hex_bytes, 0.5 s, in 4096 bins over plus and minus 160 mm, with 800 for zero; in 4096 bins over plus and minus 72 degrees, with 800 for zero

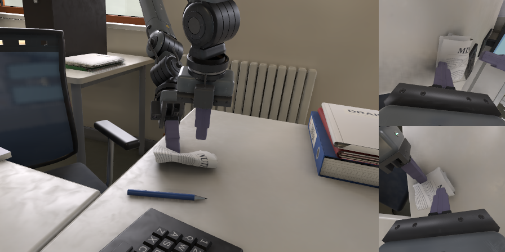R 39 208 515, 3 97 24, 99 0 -11, 0. L -16 274 567, 14 64 -76, 12 -77 -63, 0. Base. Camera 291, 3 36 93, 100 -7 0

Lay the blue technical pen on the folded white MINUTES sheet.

6A773C7A777A7FA9D0D72800800800800800800FFF800800800
